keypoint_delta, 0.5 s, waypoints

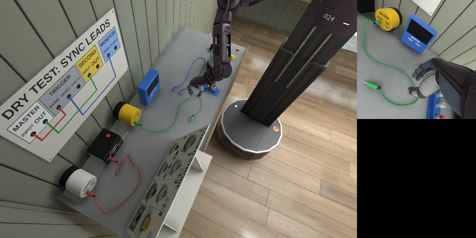R 119 766 576, 0 99 -16, -86 9 50, 23, tips 12 21 104, 20 57 105, 6 58 105, -8 34 56, -18 33 50. Base. Camera 1644, 4 87 49, 100 -5 0

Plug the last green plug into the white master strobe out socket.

R500501492496502504504501500t500500500i500500500m500499500r500500499l500500500 B566560500
